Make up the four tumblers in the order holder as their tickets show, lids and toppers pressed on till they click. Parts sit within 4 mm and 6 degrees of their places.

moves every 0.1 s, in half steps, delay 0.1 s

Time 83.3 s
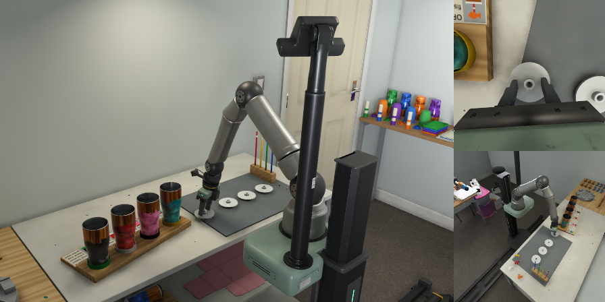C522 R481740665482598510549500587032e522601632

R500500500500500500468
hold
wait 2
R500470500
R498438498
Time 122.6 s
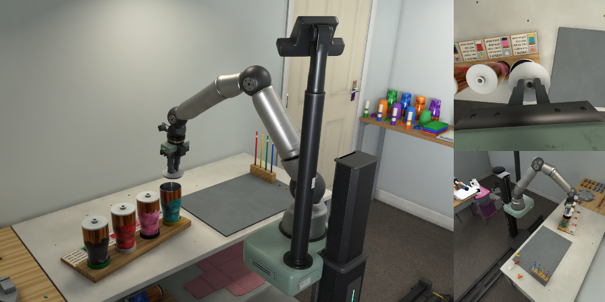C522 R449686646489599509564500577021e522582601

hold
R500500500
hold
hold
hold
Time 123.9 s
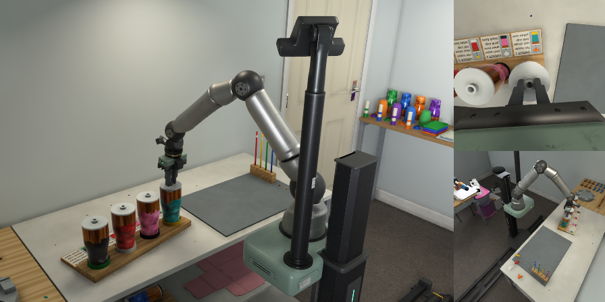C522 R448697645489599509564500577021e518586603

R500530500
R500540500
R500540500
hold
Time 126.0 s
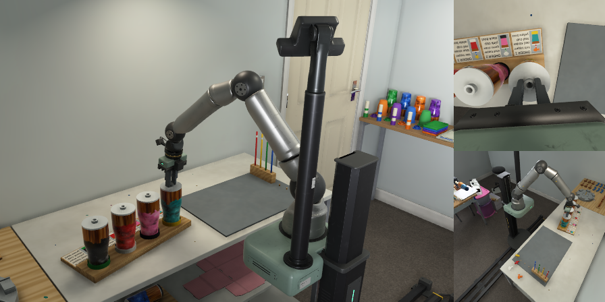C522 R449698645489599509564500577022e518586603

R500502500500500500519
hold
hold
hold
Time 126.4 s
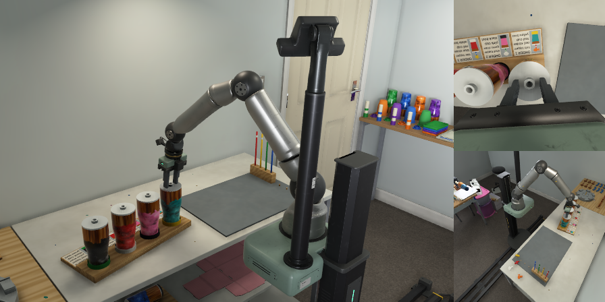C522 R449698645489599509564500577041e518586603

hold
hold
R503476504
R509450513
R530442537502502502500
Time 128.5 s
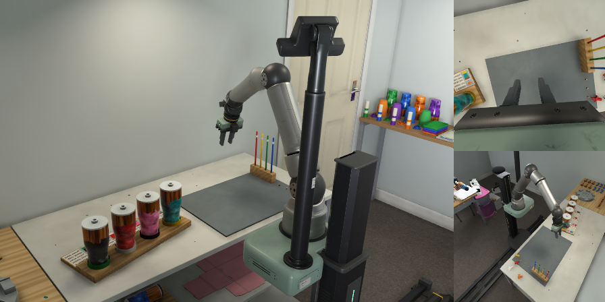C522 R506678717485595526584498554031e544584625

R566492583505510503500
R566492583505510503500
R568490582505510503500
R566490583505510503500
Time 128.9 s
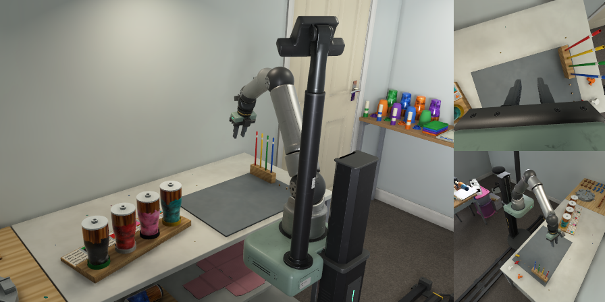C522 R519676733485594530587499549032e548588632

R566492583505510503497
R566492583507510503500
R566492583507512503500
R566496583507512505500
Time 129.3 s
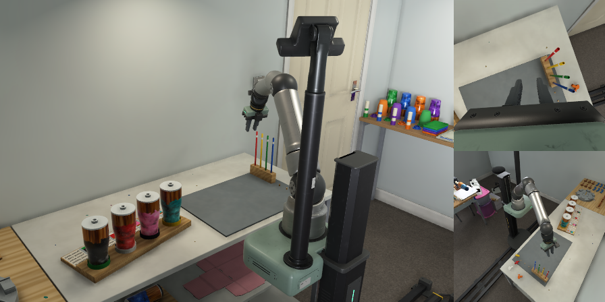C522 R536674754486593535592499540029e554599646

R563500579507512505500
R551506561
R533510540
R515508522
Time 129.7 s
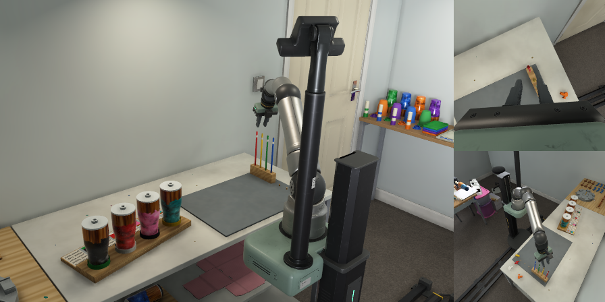C522 R547675766486591538594500535029e559608654

hold
R500498500
hold
R500504500
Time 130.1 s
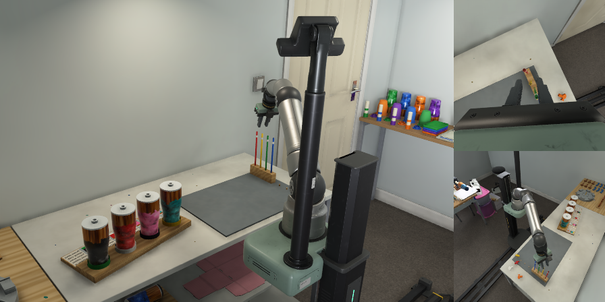C522 R548676768486591538594500535029e560611656

R500522500
R500542500
R500552500
R500552500
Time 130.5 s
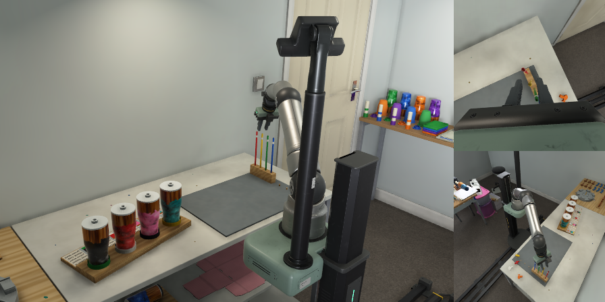C522 R548682768486591538594500535029e560612657

R502546500
R502538500
R500520500
R500508500
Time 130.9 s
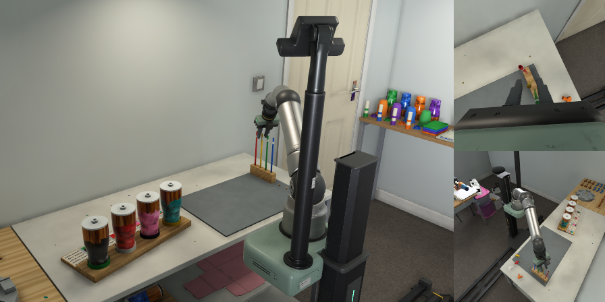C522 R548691768486591538594500535029e560614658

hold
R500500500500500500479
hold
hold
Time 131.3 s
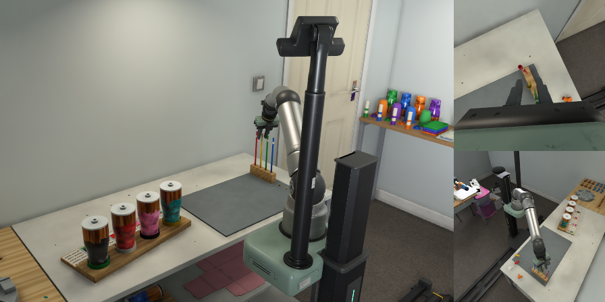C522 R548691768486591538594500535007e560615658

hold
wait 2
R500472500
R500442498
R494418491
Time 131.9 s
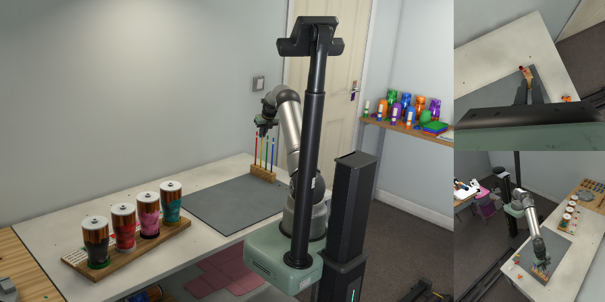C522 R548685768486591538594500535008e560613657

R484410483
R465424458
R446444435498498500500e470432441
R438456425500492500500e471432437
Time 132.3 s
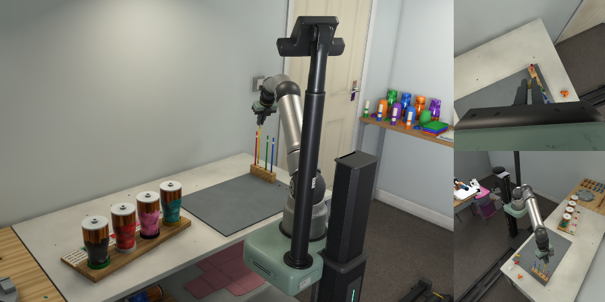C522 R542670761485591538593500535008e558604651

R435466421500486500500
R437472419500484500500
R432474418498486500500
R432476418498488500500
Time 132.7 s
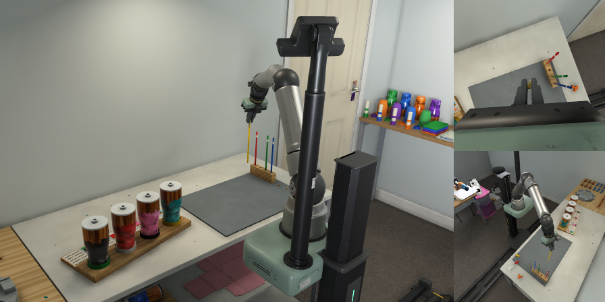C522 R528663744482591537590500545008e553590637

R435476419500488500500
R433478420500488498500
R432480418498490498500
R432480418498490500500
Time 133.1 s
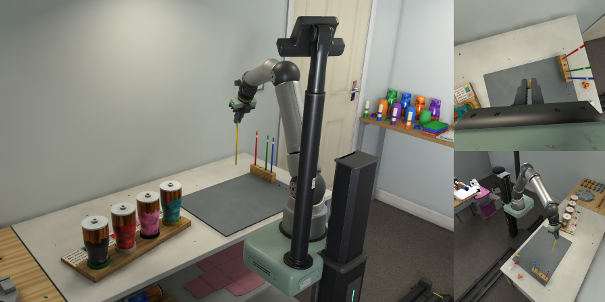C522 R511657723479591535585499553008e550579620

R435478419500488500500
R435478419500488500500
R432478418498490500500
R434478417498490500500
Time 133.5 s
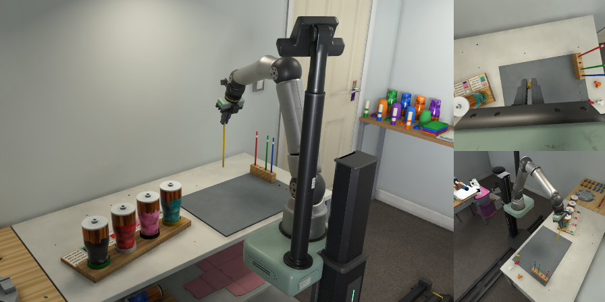C522 R498653707476591533581500559008e550575611

R432480418500490500500
R433480420500488500500
R434480417500488500500
R434478417500490500500
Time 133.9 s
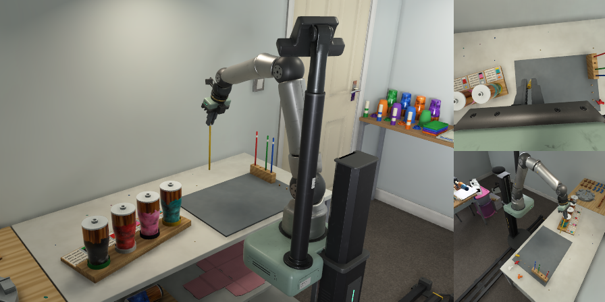C522 R483648689473591531575500566008e550572601

R432478418498490500500
R433480420498490500500
R435480419500488500500
R434478417500488500500
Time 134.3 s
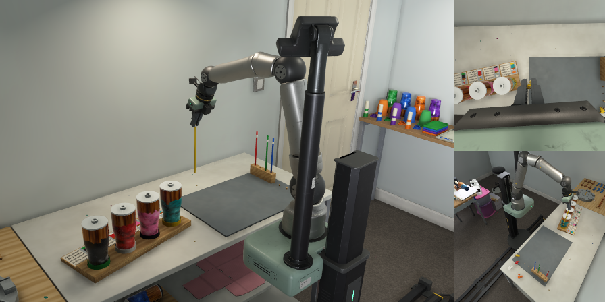C522 R467643669471591528569500572008e550570593

R432478418500490500500
R432480418500490500500
R432480418498488500500
R435478419498488500500
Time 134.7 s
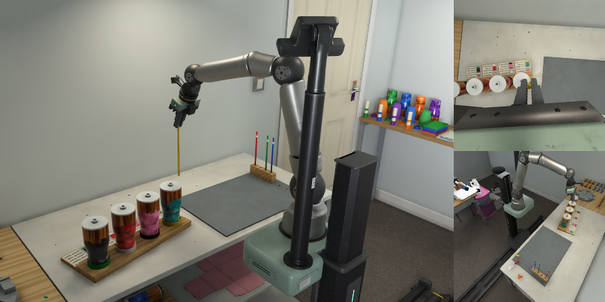C522 R453639653469591526564500577008e548570590

R433480420500490500500
R434478417500490500500
R432478416500488500500
R435480419500488500500
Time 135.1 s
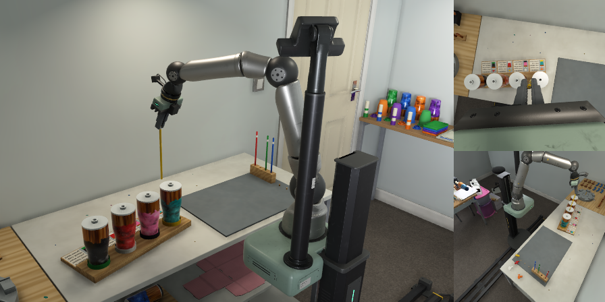C522 R439634634467591523557500582008e543571589

R434480417500490502500
R434480417500490502500
R432478416498488500500
R433480420500488500500
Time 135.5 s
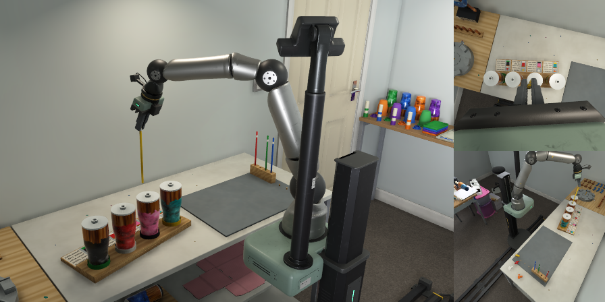C522 R424629616465591521550500587008e535573588

R432482418500490500500
R434484415500488500500
R434488417500486500500
R432494418500484502500
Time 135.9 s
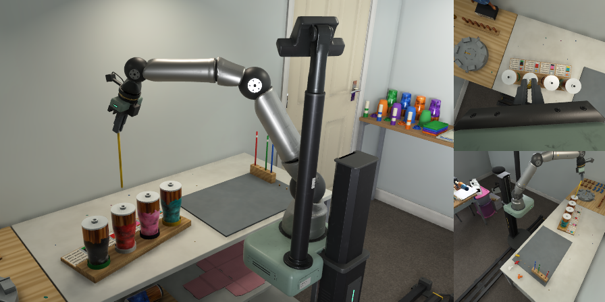C522 R409625598464592517542500591008e522579585

R432502416500484502500
R435520421500490500500
R443536430
R462544453
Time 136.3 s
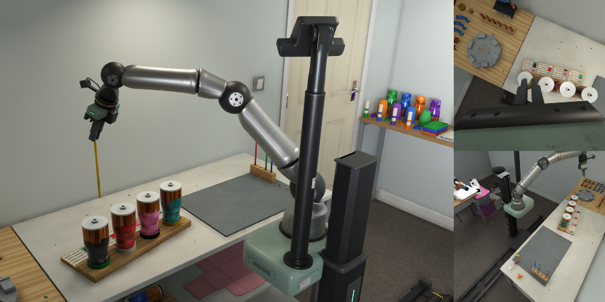C522 R393629578462592514534500594008e504592578

R483542479
R495526495
hold
hold
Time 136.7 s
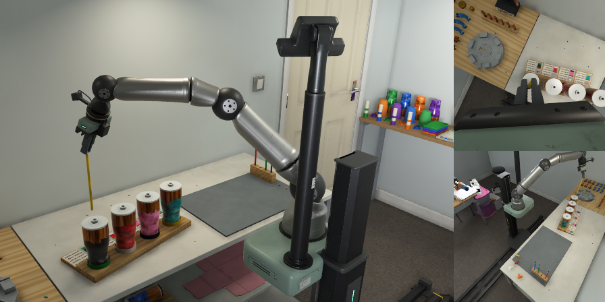C522 R391635575462591514534500594008e502594577

hold
R505520497
R511536492
R511536494
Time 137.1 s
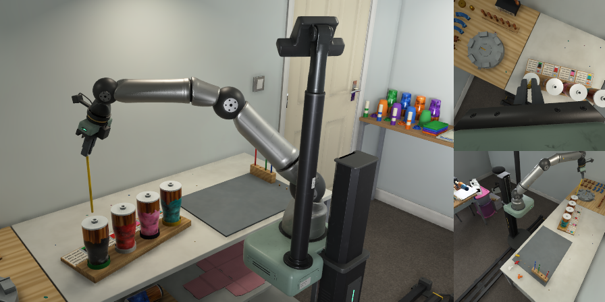C522 R391638575462591514534500594008e503593577

R505526497
R502522500
R500520500
R500512500
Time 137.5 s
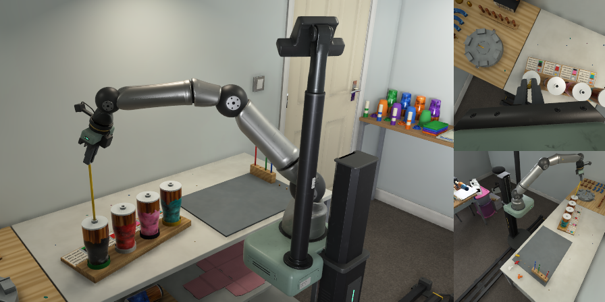C522 R393644574462591514534500594008e505591577

hold
hold
hold
R500522500
R500548500
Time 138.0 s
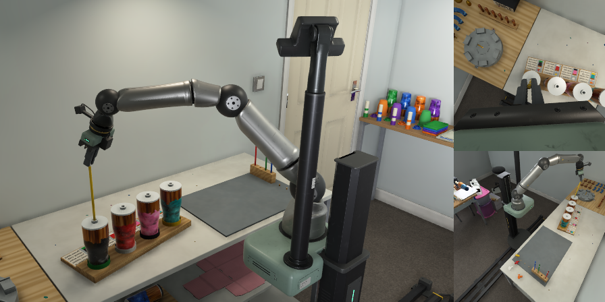C522 R392645574462591514534500594008e505591577

R500566502
R500576502
R498578500
R498578500
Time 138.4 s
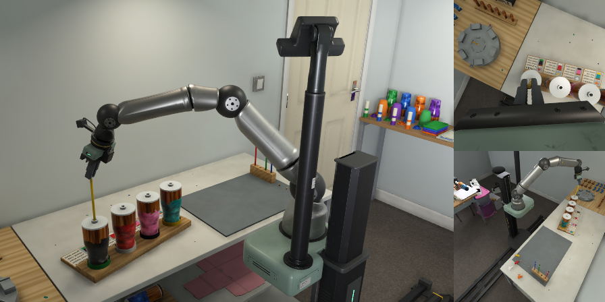C522 R393658574462591514534500594008e504592577

R500578500498498500500
R500578500
R500570502
R500558500
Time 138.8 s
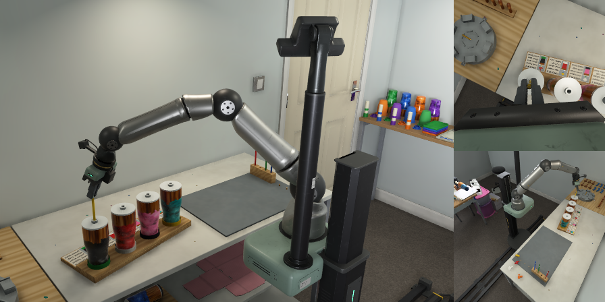C522 R392676574462591513533501594008e501595578

R500542500
R500528500
R502514500
hold
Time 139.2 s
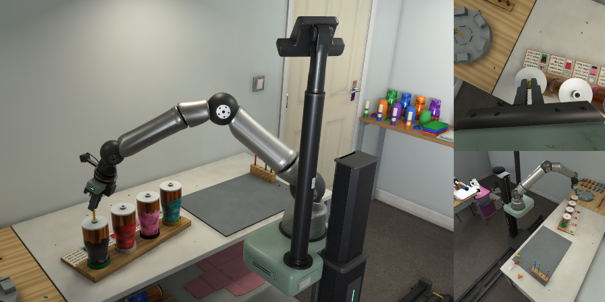C522 R392686574461591513533501594008e498598577

hold
R500500500500500498519
hold
hold
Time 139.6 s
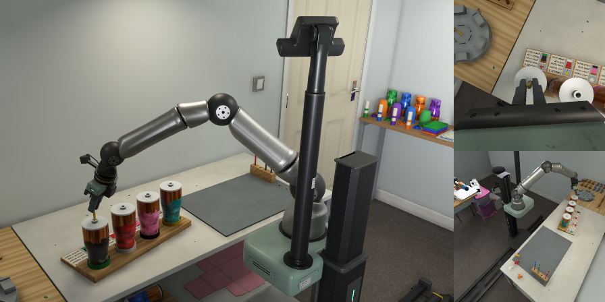C522 R392686574462592513533500594026e498598577

hold
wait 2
R500470500
R503442504
R526436527
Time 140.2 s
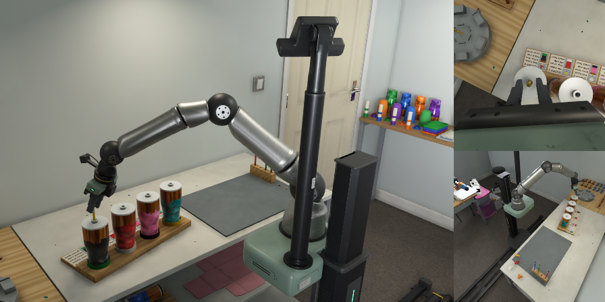C522 R392684574462592513533500594027e498598577

R548444554500502500500
R565460570500506500500
R572476575500510498500
R574488581497512496500
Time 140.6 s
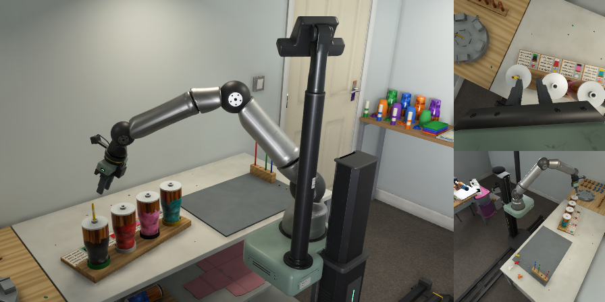C522 R402672584462592514535501594027e509588582

R574492583497512496500
R575494581500512498500
R575496579500510498500
R574498581500510498500
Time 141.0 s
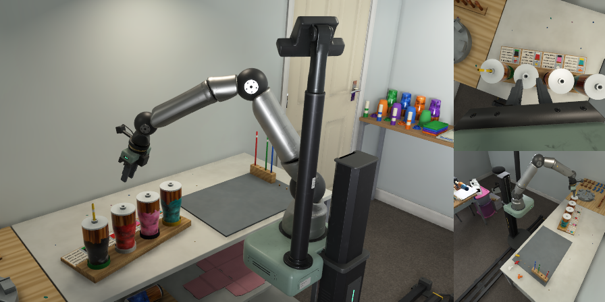C522 R418670602465592516543501590027e522580587

R574500583500510498500
R575498581500508498500
R575498581498508498500
R574500581498510498500
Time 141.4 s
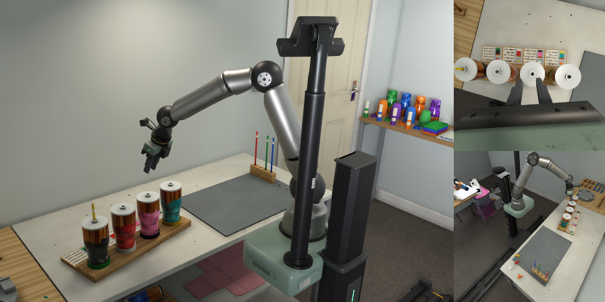C522 R437669622467593518550501587027e536574591

R575500581499510496500
R575498579500508498500
R575498581500508498500
R574498581500510498500
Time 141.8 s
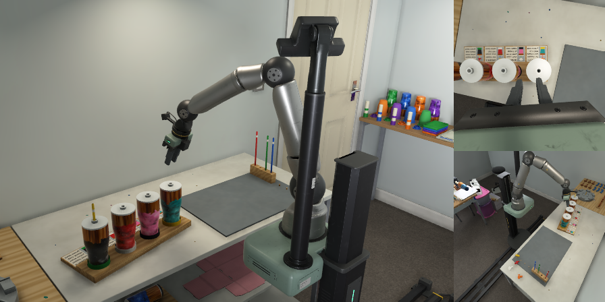C522 R454669640469593519556502583027e544571593

R574500581500510498500
R575498581500508498500
R575498581500508498500
R574500581500510498500
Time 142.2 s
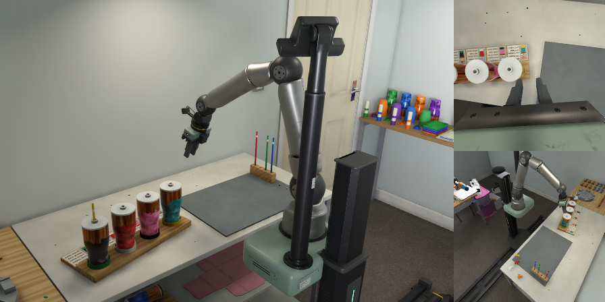C522 R471669658472594520561501579027e549571596

R574500581498510498500
R575498581498510498500
R576498583500510498500
R575498581500508498500
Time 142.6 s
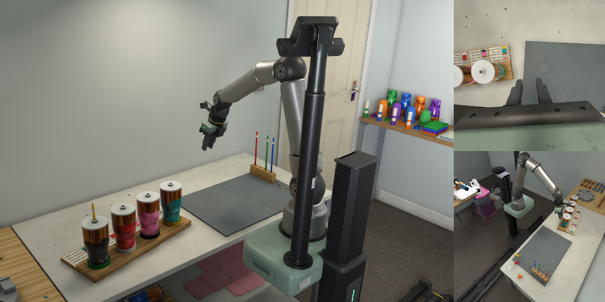C522 R488668676474594521567502574027e552571601

R575500581500508498500
R575500581500510498500
R573498579500510498500
R574498581500510498500
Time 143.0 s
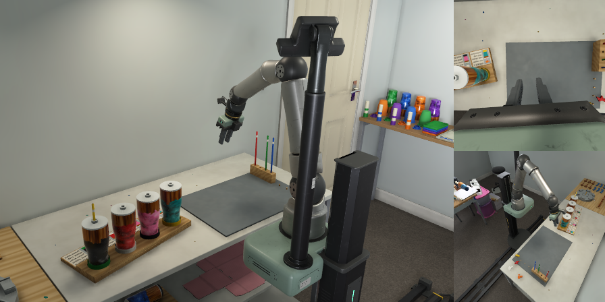C522 R504668694477595522572501569027e554574609

R575500581500510498500
R575500581500508498500
R575498581500508498500
R575498581500510498500
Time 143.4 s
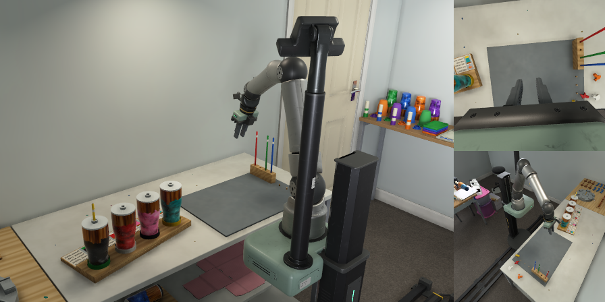C522 R519668710479595523576501565027e556577617

R575500581500510498500
R575502581500510498500
R575502581500510498500
R574504581500512498500
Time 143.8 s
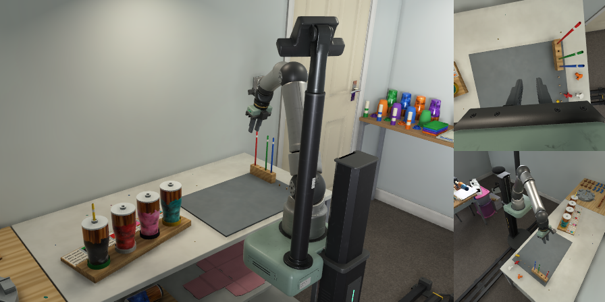C522 R538668730483596523581500558027e560586632

R573510579500512498500
R573518579500510500500
R570524576500508500500
R552530555
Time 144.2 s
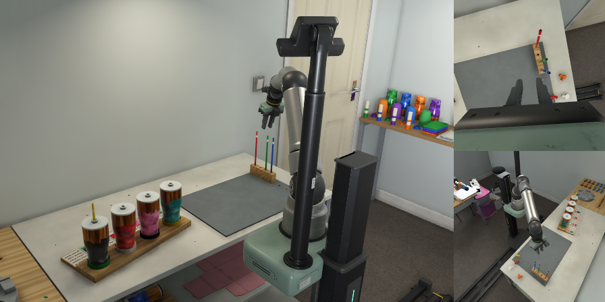C522 R554671747485596523586500552027e565598647

R529532531
R511520512
hold
R500500500
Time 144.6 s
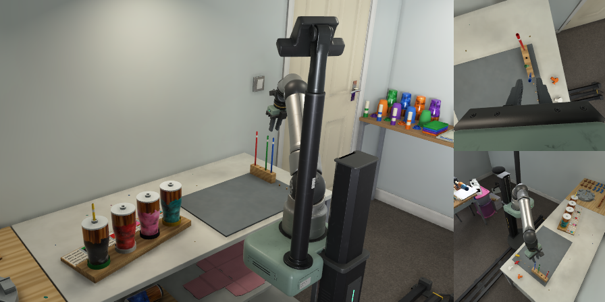C522 R560676754486596524586500551027e566603651

hold
R500504500
R498520500
R498540500
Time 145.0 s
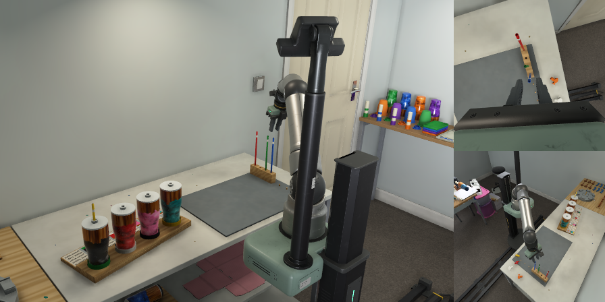C522 R560677754486596524586500551027e566603651

R500552500
R500552498
R500546498
R500538500
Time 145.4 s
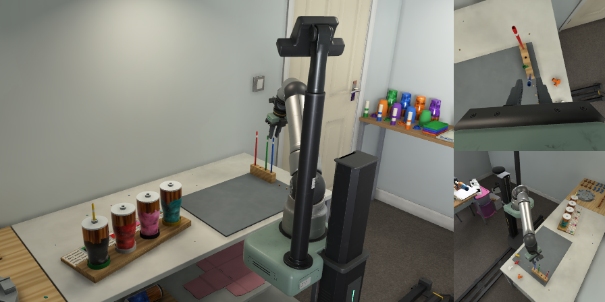C522 R560686754486596524586500551027e566605652

R502522500
hold
R500500500
R500500500500500500481
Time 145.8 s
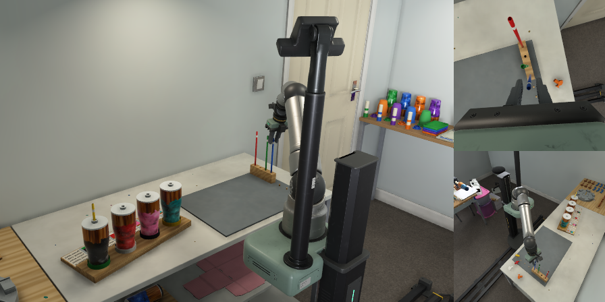C522 R560692753486596524586500551027e567607654

R500500500
hold
hold
hold
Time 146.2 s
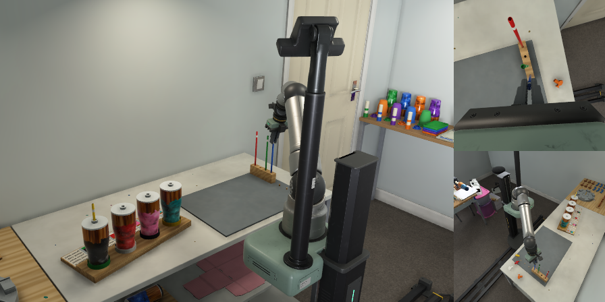C522 R560692753486596524586500551008e567607654

hold
R500472500
R498440500
R493416493
R482408481
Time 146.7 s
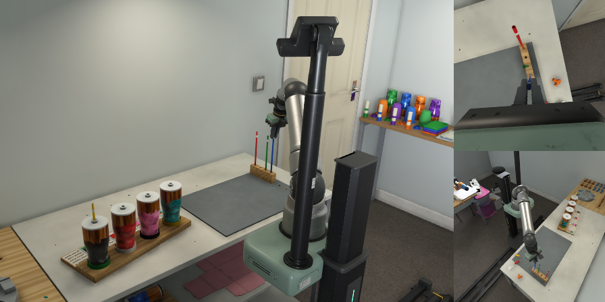C522 R560683753486596524586500551008e566605652

R461420459500498500500
R443440440500496500500
R429456431500494500500
R426464427500490500500
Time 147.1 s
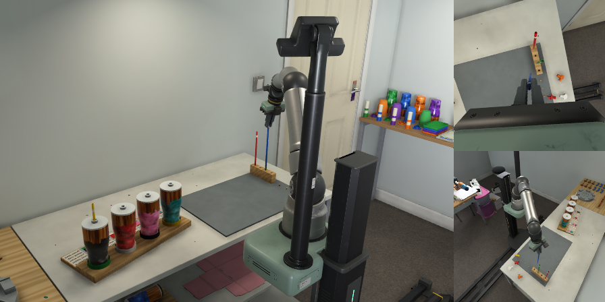C522 R548666741485596524585500553008e562590639

R428470425498490500500
R428472425498492500500
R425474423500492500500
R425474423500492500500
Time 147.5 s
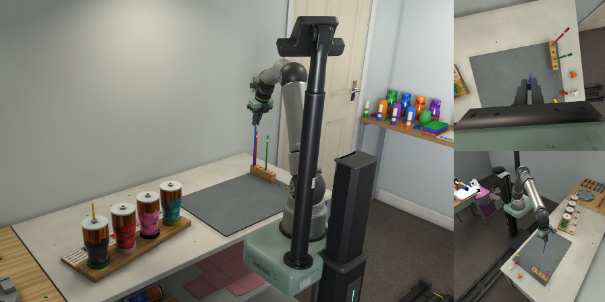C522 R532660724484596523581500559008e557581625

R425476423498492500500
R426476425498492500500
R425476423500492500500
R425476423500492500500
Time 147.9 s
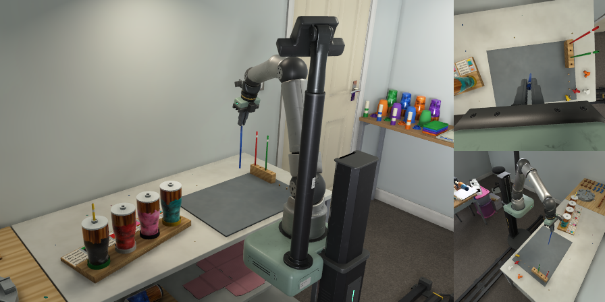C522 R517655710482596522578500563008e555576615

R426476425498492500500
R426476425498492498500
R425476423500492500500
R425476423500494500500
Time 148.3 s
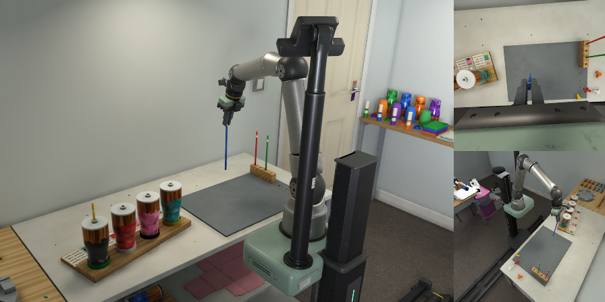C522 R498649690481596521573500568008e554571602

R425476423500494500500
R426474425500492500500
R425476423498492500500
R426476425498492500500
